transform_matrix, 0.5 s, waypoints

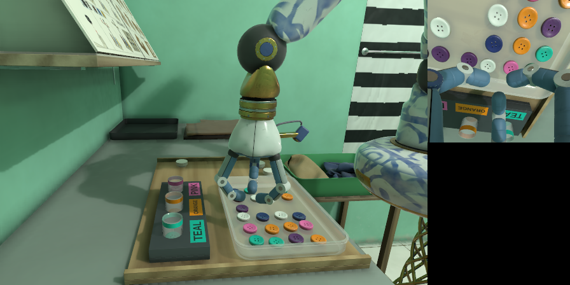R 500 167 862, 1 0 -100, 20 98 0, 23, tips 0 -20 132, 16 9 132, -17 10 132. Base. Camera 570 591 1092, 0 -96 -28, -100 0 2
matrix: -0.979 0.202 0.006 0.500 0.202 0.979 0.001 0.167 -0.006 0.002 -1.000 0.862; gripper: 0.023; thumb: 0.000 -0.020 0.132; index: 0.016 0.009 0.132; middle: -0.017 0.010 0.132
base: 0.000 0.000 0.000

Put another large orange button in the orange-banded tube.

matrix: -0.994 0.108 -0.001 0.463 0.108 0.994 0.000 0.189 0.001 -0.001 -1.000 0.844; gripper: 0.024; thumb: 0.000 -0.020 0.133; index: 0.017 0.010 0.133; middle: -0.017 0.011 0.132
